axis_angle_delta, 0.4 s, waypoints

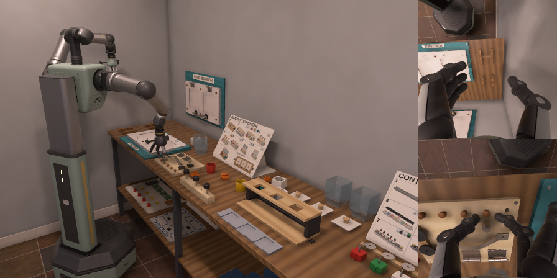R 174 -481 866, 0 0 -100, 50 86 0, 26, tips 0 -23 145, 23 103 129, 0 21 147, -23 103 129. L 577 190 1273, -1 0 -100, 63 77 -1, 76, tips 0 48 145, 23 -46 147, 0 -46 146, -23 -46 147. Base. Camera -1406 -1533 1619, 86 39 -32, 42 -91 0

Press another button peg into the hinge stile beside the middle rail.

right position: 0.1 0.1 -1.6; rotation: -0.20 -0.15 0.97 0.6; gripper: 2.7; thumb: 0.0 0.0 0.0; index: 0.0 0.0 0.0; middle: 0.0 0.0 0.0; ring: 0.0 0.0 0.0
left position: -0.1 0.0 0.0; rotation: -0.53 -0.77 0.37 0.3; gripper: 7.6; thumb: 0.0 0.0 0.0; index: 0.0 0.0 0.0; middle: 0.0 0.0 0.0; ring: 0.0 0.0 0.0
base: 0.1 0.0 0.0
